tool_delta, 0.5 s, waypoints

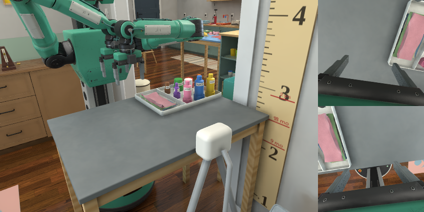R -225 299 1087, -1 100 0, -83 -1 -55, 110. L -141 300 964, 0 100 0, 83 0 56, 110. Base. Camera 489, -2 41 91, 100 5 0

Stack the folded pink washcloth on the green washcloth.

done
